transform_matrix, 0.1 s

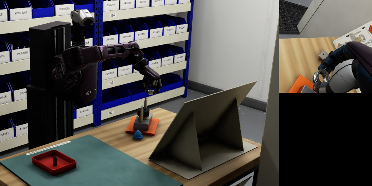R 475 -100 143, 0 0 -100, 97 25 0, 20, tips 13 20 105, 20 52 105, 5 53 105, -8 35 48, -18 34 43. Base. Camera 1176 -1876 759, -37 87 -31, 91 40 4
matrix: -0.245 0.969 0.002 0.475 0.969 0.245 0.004 -0.100 0.003 0.003 -1.000 0.143; gripper: 0.020; thumb: 0.013 0.020 0.105; index: 0.020 0.052 0.105; middle: 0.005 0.053 0.105; ring: -0.008 0.035 0.048; little: -0.018 0.034 0.043
base: 0.000 0.000 0.000

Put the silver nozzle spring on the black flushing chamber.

matrix: -0.245 0.969 0.001 0.475 0.969 0.245 0.001 -0.152 0.001 0.001 -1.000 0.147; gripper: 0.005; thumb: 0.014 0.033 0.102; index: 0.019 0.046 0.103; middle: 0.005 0.047 0.102; little: -0.018 0.035 0.043
